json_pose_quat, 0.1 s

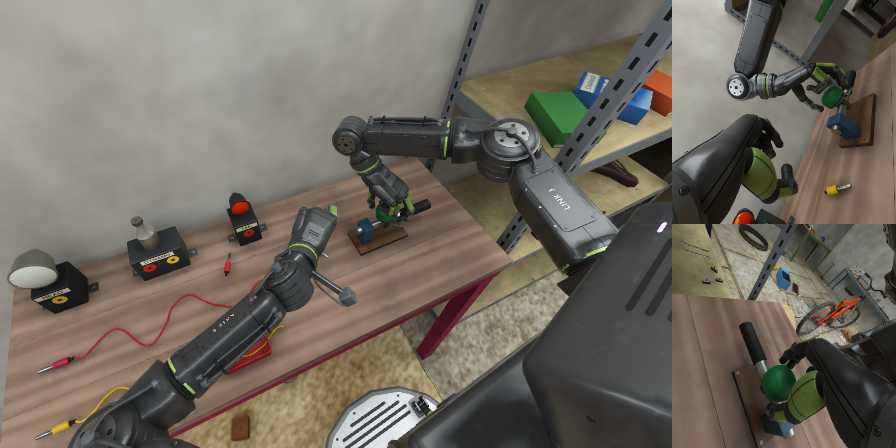R 498 -182 100, -1 0 -100, -83 -55 0, 63, tips 15 8 124, 24 85 125, 6 86 125, -10 40 66, -21 39 59. L 501 4 141, 56 -26 -79, -42 73 -54, 16, tips 17 -26 106, 17 -68 108, 6 -44 74, -10 -40 66, -22 -39 59. Base. Camera 108 217 737, 51 -33 -79, -51 -86 2
{"right": {"position": [0.498, -0.182, 0.100], "rotation": [0.000, -0.881, 0.474, 0.003], "gripper": 0.063, "thumb": [0.015, 0.008, 0.124], "index": [0.024, 0.085, 0.125], "middle": [0.006, 0.086, 0.125], "ring": [-0.010, 0.040, 0.066], "little": [-0.021, 0.039, 0.059]}, "left": {"position": [0.501, 0.004, 0.141], "rotation": [0.238, -0.291, 0.900, -0.221], "gripper": 0.016, "thumb": [0.017, -0.026, 0.106], "index": [0.017, -0.068, 0.108], "middle": [0.006, -0.044, 0.074], "ring": [-0.010, -0.040, 0.066], "little": [-0.022, -0.039, 0.059]}, "base": [0.000, 0.000, 0.000]}

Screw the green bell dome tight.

{"right": {"gripper": 0.035, "thumb": [0.015, 0.021, 0.124], "index": [0.023, 0.073, 0.125], "middle": [0.006, 0.073, 0.125], "little": [-0.021, 0.039, 0.060]}, "left": {"middle": [0.006, -0.044, 0.075], "little": [-0.021, -0.039, 0.059]}}
